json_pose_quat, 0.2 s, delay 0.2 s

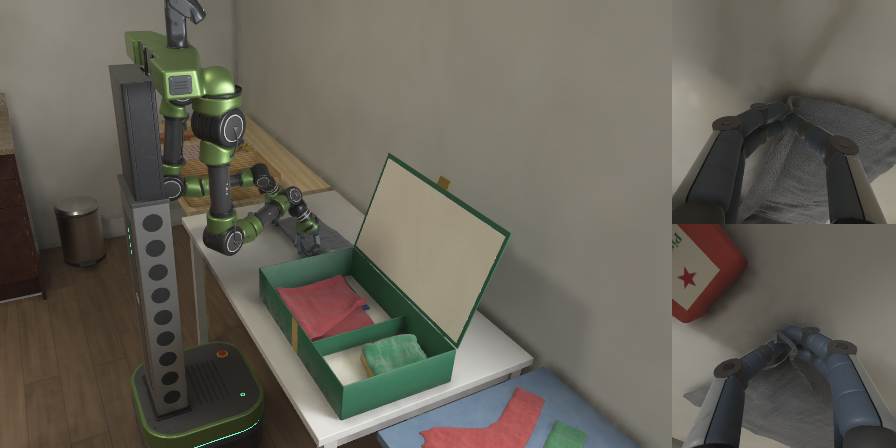R 439 -95 31, 0 -1 -100, -83 56 -1, 1, tips 0 -5 144, 12 10 147, -12 16 144. L 423 198 30, 0 -1 -100, 94 34 -1, 0, tips 0 9 144, 12 -7 145, -12 -7 145. Base. Camera -389 -1829 1185, 42 77 -47, 89 -46 5
{"right": {"position": [0.439, -0.095, 0.031], "rotation": [0.000, 0.470, -0.882, 0.004], "gripper": 0.001, "thumb": [0.000, -0.005, 0.144], "index": [0.012, 0.010, 0.147], "middle": [-0.012, 0.016, 0.144]}, "left": {"position": [0.423, 0.198, 0.030], "rotation": [0.000, -0.573, -0.819, 0.003], "gripper": 0.000, "thumb": [0.000, 0.009, 0.144], "index": [0.012, -0.007, 0.145], "middle": [-0.012, -0.007, 0.145]}, "base": [0.000, 0.000, 0.000]}

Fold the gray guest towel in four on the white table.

{"right": {"rotation": [0.000, 0.470, -0.883, 0.004], "gripper": 0.050, "thumb": [0.000, -0.034, 0.145], "index": [0.012, 0.032, 0.147], "middle": [-0.012, 0.032, 0.146]}, "left": {"position": [0.423, 0.199, 0.030], "gripper": 0.049, "thumb": [0.000, 0.033, 0.145], "index": [0.012, -0.032, 0.146], "middle": [-0.012, -0.032, 0.147]}}
